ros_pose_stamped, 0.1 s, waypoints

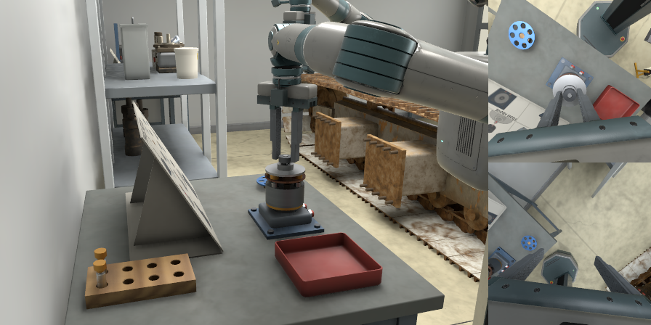R 441 -459 332, 0 0 -100, -64 -77 0, 128. L 550 23 171, 0 0 -100, -80 60 0, 38. Base. Camera 703 1032 470, -5 -95 -30, -100 6 -1
right_pose: {position: {x: 0.4414, y: -0.4589, z: 0.3325}, orientation: {x: -0.940, y: 0.342, z: -0.001, w: 0.002}}
right_gripper: {position: 0.1280}
left_pose: {position: {x: 0.5503, y: 0.0233, z: 0.1709}, orientation: {x: 0.445, y: -0.896, z: -0.002, w: 0.001}}
left_gripper: {position: 0.0375}
base: {forward: 0.0000, left: 0.0000, turn_left: 0.000}

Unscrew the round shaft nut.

right_pose: {position: {x: 0.4410, y: -0.4591, z: 0.3325}, orientation: {x: -0.940, y: 0.342, z: -0.002, w: -0.001}}
left_pose: {position: {x: 0.5497, y: 0.0242, z: 0.1702}, orientation: {x: 0.263, y: -0.965, z: -0.003, w: 0.000}}
